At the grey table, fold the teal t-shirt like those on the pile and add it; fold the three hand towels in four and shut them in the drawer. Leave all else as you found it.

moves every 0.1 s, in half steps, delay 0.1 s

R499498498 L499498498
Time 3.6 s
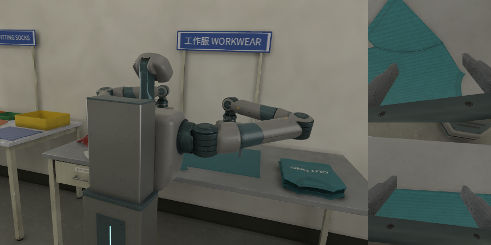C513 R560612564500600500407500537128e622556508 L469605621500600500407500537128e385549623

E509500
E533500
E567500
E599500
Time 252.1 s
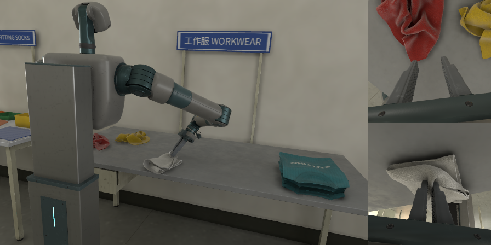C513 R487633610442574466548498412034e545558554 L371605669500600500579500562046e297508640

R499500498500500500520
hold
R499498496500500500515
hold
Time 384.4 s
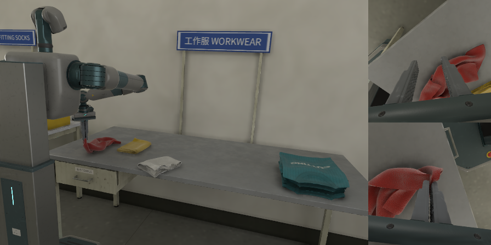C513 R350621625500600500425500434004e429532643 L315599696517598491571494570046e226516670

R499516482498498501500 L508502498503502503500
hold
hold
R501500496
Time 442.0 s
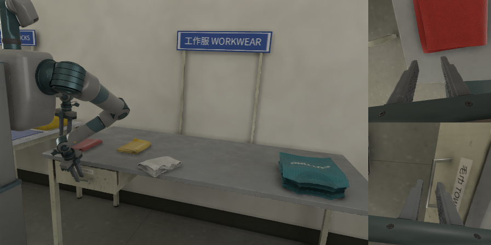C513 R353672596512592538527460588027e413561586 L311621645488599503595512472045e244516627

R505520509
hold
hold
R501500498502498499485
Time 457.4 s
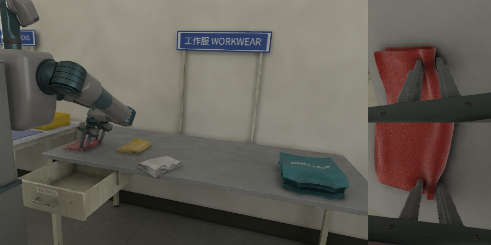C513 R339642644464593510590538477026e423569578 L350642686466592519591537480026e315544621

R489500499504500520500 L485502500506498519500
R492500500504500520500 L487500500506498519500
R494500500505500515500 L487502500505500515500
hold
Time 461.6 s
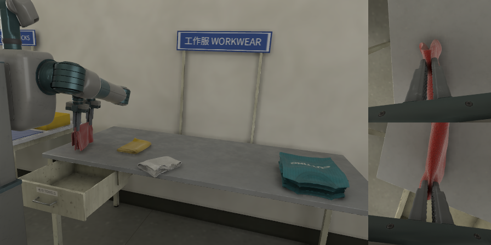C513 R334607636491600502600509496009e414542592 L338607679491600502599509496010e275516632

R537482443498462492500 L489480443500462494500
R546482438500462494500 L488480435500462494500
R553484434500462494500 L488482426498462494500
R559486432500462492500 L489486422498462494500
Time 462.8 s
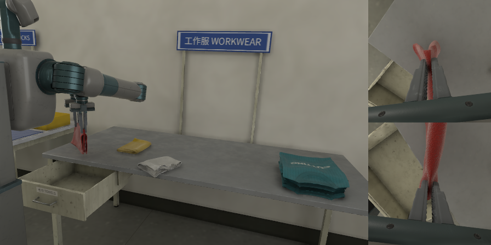C513 R358603606501600502581498558009e439536584 L332603641501600502581498558009e251509629

R537502449503464497500 L495502414503466497500e495494497
R535504452503466497500 L495502414503466497500e498500499
R532504455503466497500 L495504414501466498500
R531504457503466497500 L495506416501466498500
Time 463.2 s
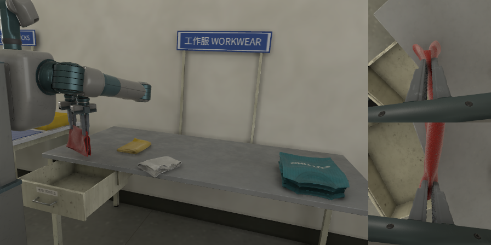C513 R363604599502600504570496572009e444536581 L331603628502600505570495571009e250508628

R527506458503466497500 L497508421503466497500
R524508461503466497500 L498508425504466499500
R521510466503466497500 L498508432504466499500
R518512471505468496500 L498510438503468497500
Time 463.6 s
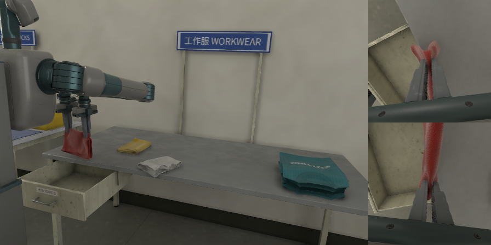C513 R368605592503600507552493585009e450536578 L331605614503600508552492585009e251511629

R515518474507474496500 L500518444507474496500
R514528477510478493500 L498528446511478495500
R513540479512482492500e503512497 L499542450513482494500e529544506
R513550479514482492500e501534491 L501552454513484494500
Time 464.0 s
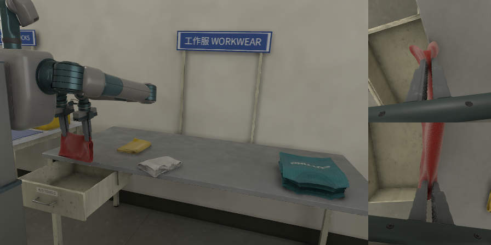C513 R370610589504599512540487591009e452538576 L331610605504599513540486591009e255517630

R510556484515484493500e505540488 L502558460512484492500
R509560487513484494500 L500560466512484492500
R506560492513486494500 L501558477511486495500
R503556495513488494500 L500556487511490495500
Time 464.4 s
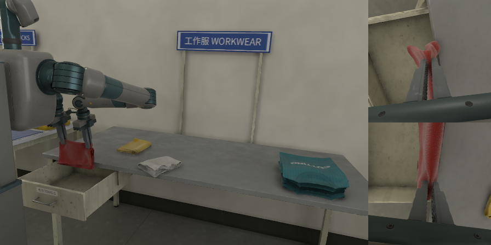C513 R372620587506598520531479593009e451545574 L331620599506598521531478593009e260528630

R501552498511492495500 L501552496511494495500
R502550499511496497500 L500550500511496497500
R501548502510498497500 L500548500510498497500
R502546501510500497500 L501546502510498497500
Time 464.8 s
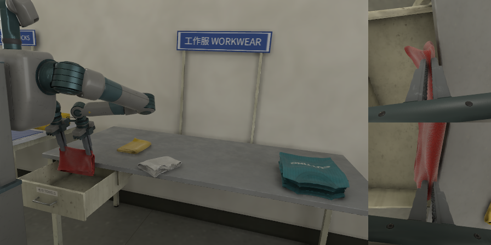C513 R372629587508596526527473592009e450552572 L331629599508596526528473592009e262538629

R501542504510500497500 L501542502510500497500
R501542502510500497500 L501540502510500497500
R501538502510500497500 L501538502510500497500e505530494
R501536502510500497500 L501536502508500498500
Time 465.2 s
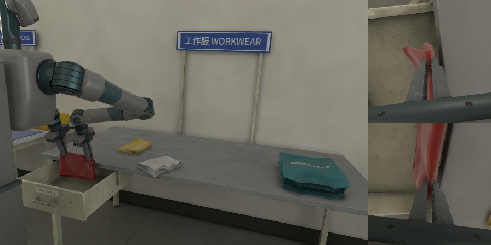C513 R372637587510595531527468591009e449558571 L331637600509595531528468591009e262545627

R501534504e494520494 L501534504508500498500
R501530504508498498500e496516495 L501530502
R501526502e496514495 L501526502505500496500
R501522502506500498500e496514495 L501522502505500496500
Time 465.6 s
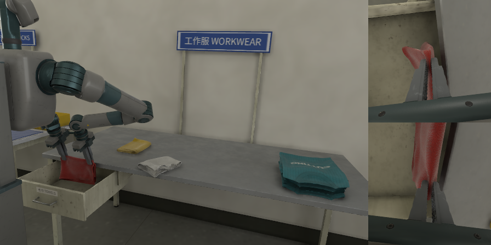C513 R373643588510593534526464590009e448561570 L331643600510594534527465589009e263549626

Re499510496 L501514502
R502506499504500499500
hold
hold
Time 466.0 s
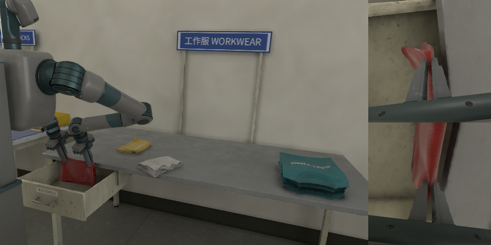C513 R373645588511593535526463589009e447563569 L332645601511593535527463589009e263551626

hold
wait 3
L500500500
hold
hold
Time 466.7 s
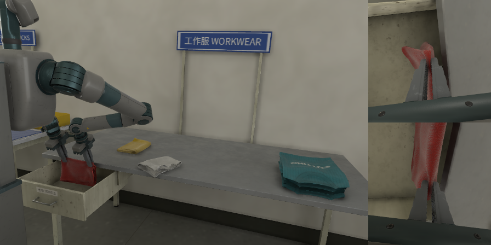C513 R373645588511593535526463589009e448563569 L332645601511593535527463589009e263551626

L499498498
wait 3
R501504502506500498500 L501504502506498498500
R501510504510500497500 L501510504508498498500
R502518506511500497500 L502518506511500497500
R502522508513500496500 L502520508513500496500
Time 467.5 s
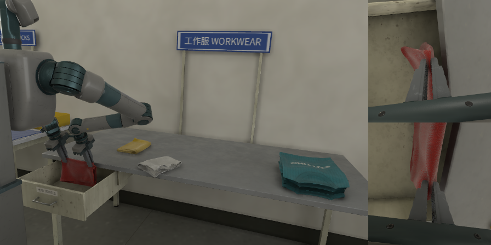C513 R373646589512592538526460588009e447564569 L332646601512592538526461588009e263553625

R502524508515500495500 L502524508517500495500
R502526508519500494500e484524496 L502526508519500494500
R501526504521500494500e476510511 L502526506519500494500
R501526502521500494500e466496525 L501526502519500494500e497552478
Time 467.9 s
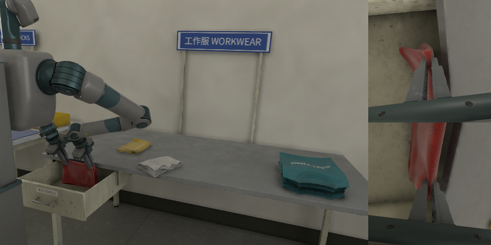C513 R373650591514588545525452584009e444568568 L332651603514588546525452584009e264559623

R497524490e468494524 L497526489e487558471
R492526475506500498500e472500517 L491526471506500498500e483554472
R489524457498500501500e481510506 L488524460498500501500
R486522448492500502500 L487522450492500502500
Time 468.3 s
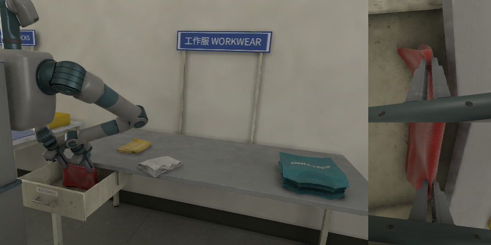C513 R373655589515584552524446581009e439568571 L331655601515585551524447581009e262568618

R485520444487500504500 L485520444489500503500
R484520442483500505500 L482518441485500505500
R482520441481500506500 L482518441483500505500
R482522441481500506500 L482522441479500506500
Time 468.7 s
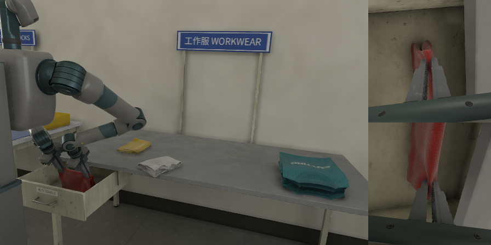C513 R371659581514588546525452584009e438571570 L329659593514588546525452584009e262571616

R483526443477500507500 L483526443477500507500e499504498
R483530445475500508500 L483530445475500508500e498500501
R484532448473500508500 L484532448473500508500e498500499
R486536448473500508500 L485534450473500508500
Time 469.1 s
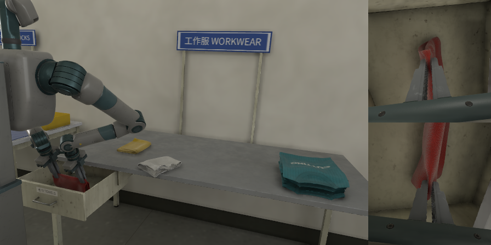C513 R367664570510594533527466590009e438574568 L326664582510594533527466590009e261573615

R485536452473500508500 L485536452475500508500
R487536456475500508500e505504494 L486536454477500507500
R488534462479500506500e503504495 L488536460479500506500
R489534464481500506500e503506495 L490534466481500506500
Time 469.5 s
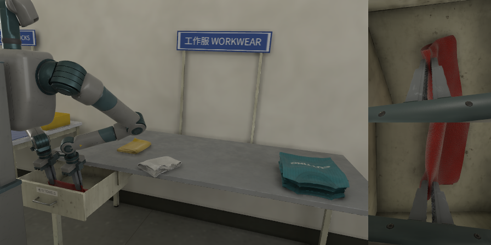C513 R365670562506598519528480594008e438576566 L324670574506598519528480594009e260575614

R492534467483500505500 L491534469483500505500
R493532471485500505500 L491532471485500505500
R494528475487500504500 L492528475487500504500
R494526479489500503500 L493524477489500503500
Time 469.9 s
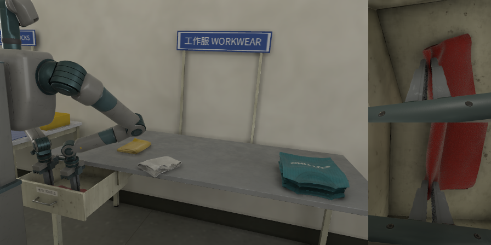C513 R363676557503599510528490595008e438578564 L322676570503599510529490595009e260577612

R495522483490500503500 L495522483490500503500
R496518487492500502500 L496518487492500502500
R497510490 L497510490494500502500
L498504494
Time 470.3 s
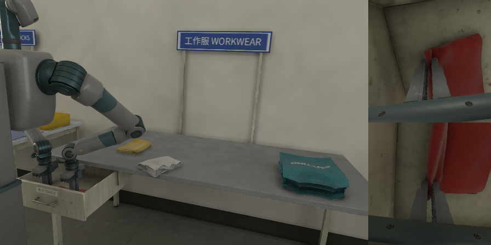C513 R363680555502600505528495596008e438579564 L321680567502600505529494596009e260578612

hold
R501500496498500501500 L499500498498500501500
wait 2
R499498498498500501500 L499498498498500501500
R499498498498500501522 L499498498500500500521
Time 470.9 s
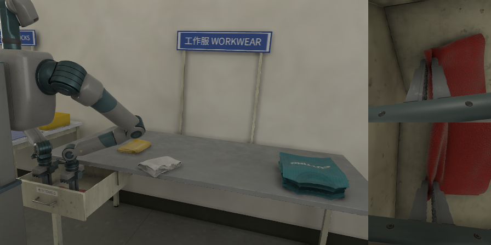C513 R362680554501600504528496596008e438580563 L321680567501600504529496596009e260578612

hold
hold
hold
hold
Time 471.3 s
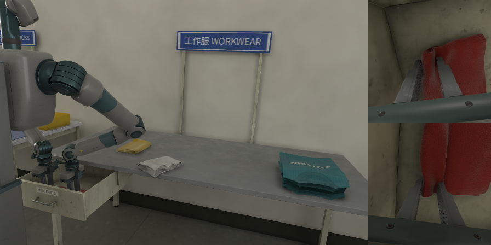C513 R362680554501600503528497596030e438580563 L321680567501600504529496596030e260578612

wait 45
R498494494500500500504 L498496494498500501504
R497488489498500501500 L496488487
R494478481496500501500 L494478481496500501500
R494472479494502502500 L493470477494500502500
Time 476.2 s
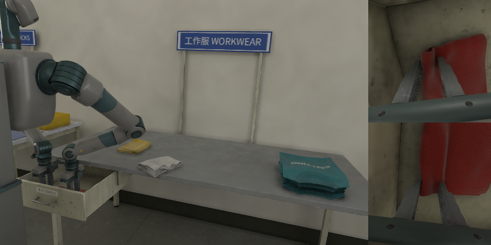C513 R362679553501600502528497596034e438579564 L321679565501600503529497596034e260578612

R494462481494500502500 L494462481492500502500e504480513
R498454486494500502500e509474516 L496454487e506472519
R500446492494500502503e510466520 L498446492494500502500e504468522
R501438496494500502500 L498438494495500504503
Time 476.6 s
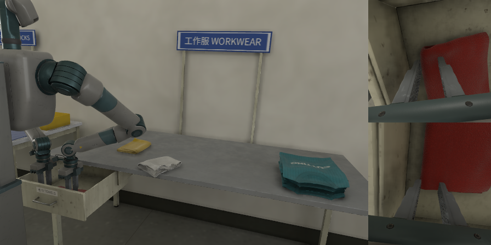C513 R361673550500600499529501596034e440576565 L320673563500600499529501596034e260574614

R499432498494500502500 L500432500494500502504
R502428506 L504428505494500502500
R505426515496500501500 L505426515
R508422527496500501500e517436528 L508422525497500503500
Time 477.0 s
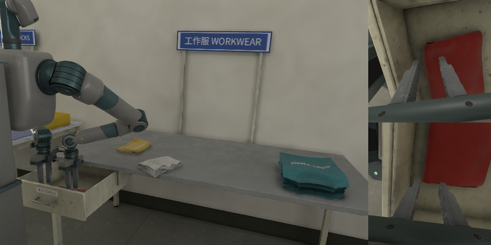C513 R361661551499600496529504596037e442569569 L320661563499600496529504596038e259567618

R511422536496500501504 L510422534497500503504
R513422542496500501500 L513422542496500501500
R514426546498502501500 L515426550498502501500
R515430548499506498500 L516430554500506500500
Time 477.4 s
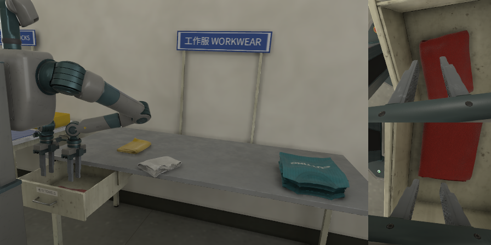C513 R363648557498600494529506596041e446557573 L322648570498600494529506596042e259556623

R514436552501510498504 L517436562502512499504e500418527
R512438559503514497500 L518438572504514499500
R512440567506516498500e512440513 L519440582506516498500
R511442572506516498500e512444511 L519442590506516498500
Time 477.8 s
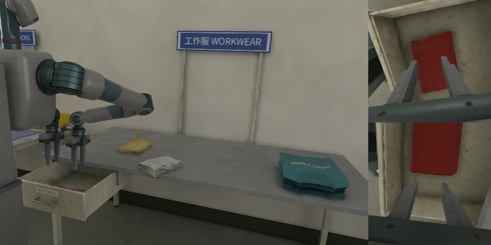C513 R366637567499600495535505594045e448548575 L325637581499600495535505594046e258542628

R509448572506516498504e508444512 L519448597506516498503
R507454571506518498500e503452511 L518454601506516498500
R503460570504520499500e501462510 L519458603504520499500
R500466567504524499500 L519464603504524499500
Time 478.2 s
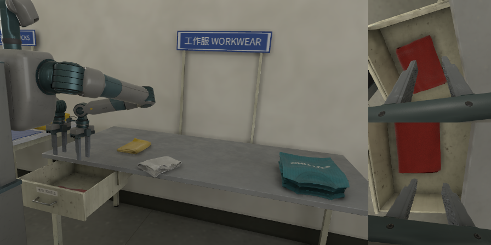C513 R367629578499600498543502590049e449541577 L328630595499600498543502590049e256532629

R495472564502530501500 L517470604502530501503
R486476563503536503500 L513476605502536501500
R479478563501542504503 L512478607501540504500
R471478563501542504500 L510478610501542504500
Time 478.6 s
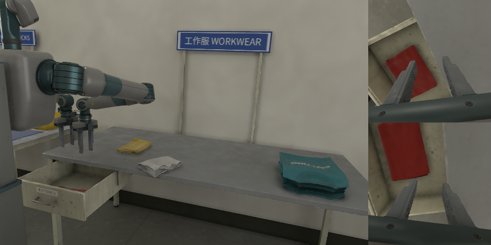C513 R366624591498600500560501580051e448537579 L331624616499600499560501580052e255522630

R465480563499544504500 L510480610501544504500
R462482562501542504500 L510482610501544504500e525476505
R462486560501542504500 L511484605501542504503
R460488560502540506500 L514488600501542504500
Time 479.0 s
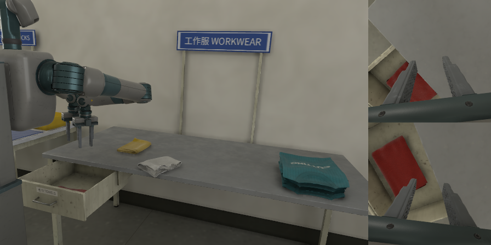C513 R361621601496600500576503564052e444537581 L332621633496600500576503565052e257519630

R461492558502542506503 L517490595502542506500
R461494558500540506500 L521494590502542506500
R464496555500542506500 L523494583502542506500
R464498555499542509500 L523496577500542508500
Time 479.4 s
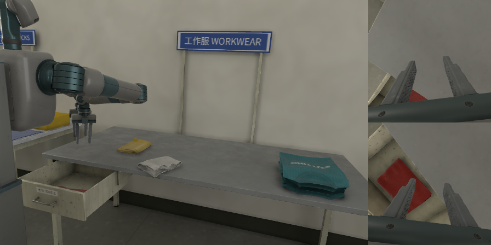C513 R353620612493600501591506541055e436540585 L335620652493600501591506541055e265519631

R464498553499544511500e471514509 L524498572499542511500e569510506
R463500551500542513500e471514509 L522500566497542511500e576510502
R463500551500540513500 L523500562499540511500
R463502551497538511500 L521502556499540511500
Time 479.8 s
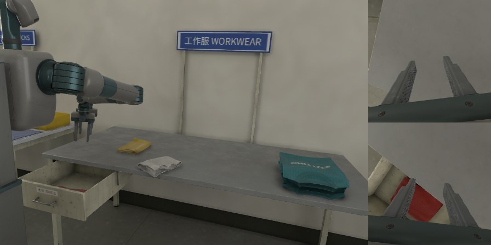C513 R347620622488599502598512517055e431542586 L339620664487599501598512517055e277520632

R463502549497536511500 L520502552499538511500
R465502548499536511500 L519502549499536509500
R467504543499532509500 L517502543500532508500
R471504542500530508500 L515502537500530508500
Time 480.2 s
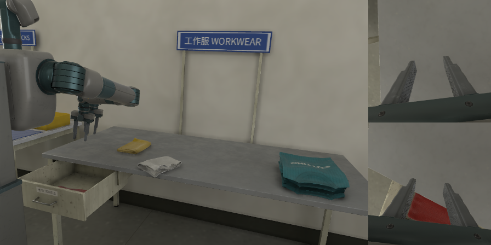C513 R340621631482598503598518495055e426545588 L343621674482598503598518495055e287523631

R472502538500526508500 L512504534500526508500
R473502535500524506500 L511502530500524506500
R478504532500522506500 L511502524500522506500
R481504527499520504500 L508502520499518504500
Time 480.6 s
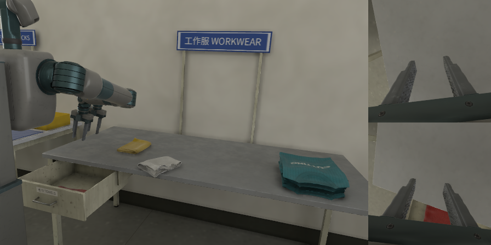C513 R336622638479598505595522480055e421547589 L345622680479598505595522479055e294526630

R487502519499514504500 L506502513499514504500
R493500511
R497498503
hold
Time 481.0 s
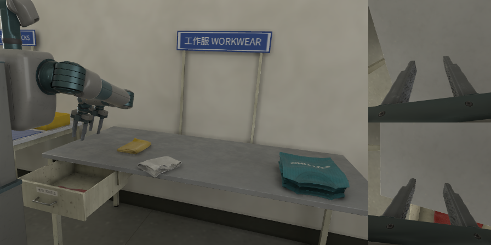C513 R334622641477597506593524472055e419548589 L346622683477597506593524472055e297527629

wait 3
L501498498
R501498498
hold
hold
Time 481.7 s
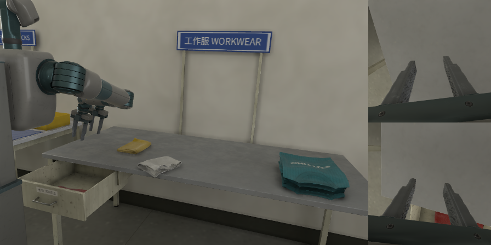C513 R333622641477597507593524472055e419547589 L346622683477597506593524472055e298527629

hold
B501495500
B504486500
B508477501
B511468500
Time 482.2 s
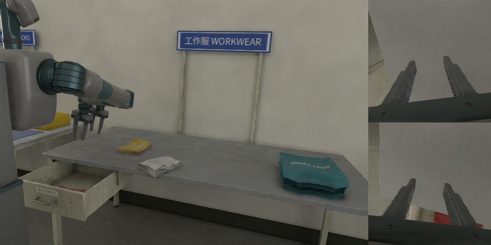C513 R335622641477597507593524472055e422547589 L348622683477597506593524472055e300527629

B514459500
B516451500
B518446501
B519441501
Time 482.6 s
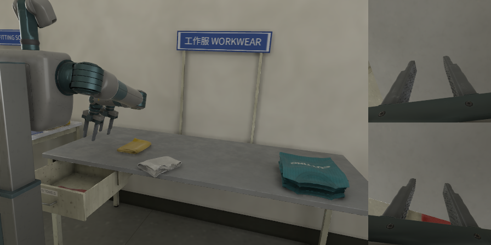C513 R357622642477597506593524472055e446548590 L370622683477597506593524472055e325527630

B520438500
B521436500
B521435500
B521436501
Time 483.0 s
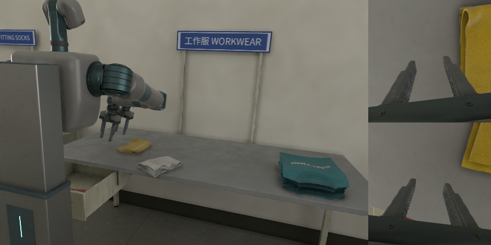C513 R385622643477597506593524472055e475547591 L398622684477597506593524472055e353527631

B520439501
B519443500
B517448500
B515455500
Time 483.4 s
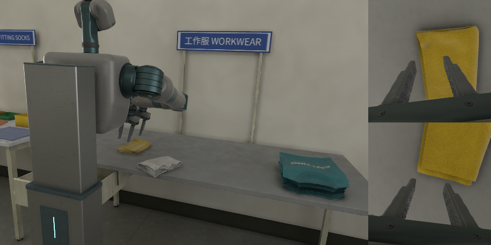C513 R413622643477597506593524473055e501547592 L425622685477597506593524472055e379527631

B512463500
B509471500
B506480500
B503490500
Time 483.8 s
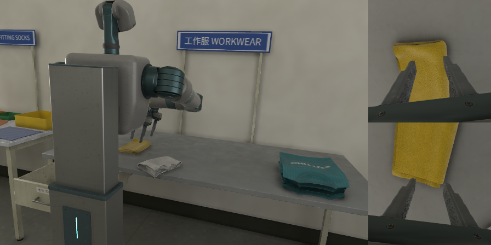C513 R429622644476597506593525473055e515547592 L441622685476597506593524472055e393527632

hold
R496498499
hold
hold
